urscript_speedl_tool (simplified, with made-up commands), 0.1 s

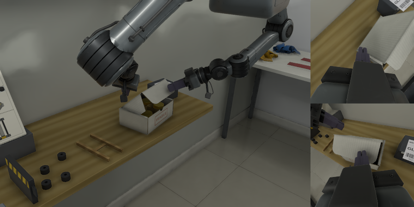R 81 496 1123, -88 46 11, 13 0 99, 2. L -102 491 1061, -5 76 65, 98 16 -12, 1. Base. Camera 660, 1 46 89, 100 -3 0

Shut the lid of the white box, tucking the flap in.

right: speedl(in_tool([0.000, 0.000, 0.000, 0.00, 0.00, 0.00]), a=5)
right: rq_move(239)
left: speedl(in_tool([0.120, 0.049, 0.118, -0.73, -0.43, 0.59]), a=5)
left: rq_move(240)
set_base([0.000, 0.000, 0.00])
